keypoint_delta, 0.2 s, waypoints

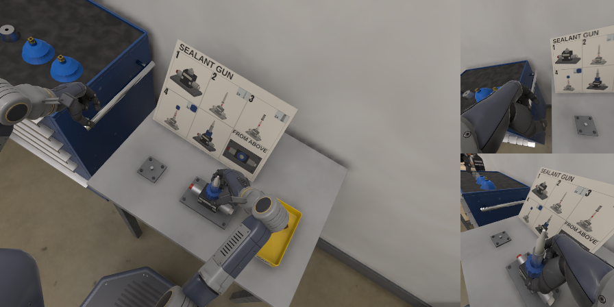R 83 840 303, -47 88 -1, -2 0 100, 36, tips 15 11 124, 15 81 125, 7 43 74, -10 40 66, -21 39 60. L -250 719 450, 35 94 -3, -10 1 -99, 21, tips 15 -22 124, 15 -73 125, 6 -43 74, -10 -40 66, -21 -39 59. Base. Camera 959, 14 88 45, 99 -15 0

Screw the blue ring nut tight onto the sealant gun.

R494499523529501475496500437t500508500i500492500m500500500r500500500l500500500 L500500500500500496501500505t500500500i500501500m500500500r500500500l501500499 B500500500
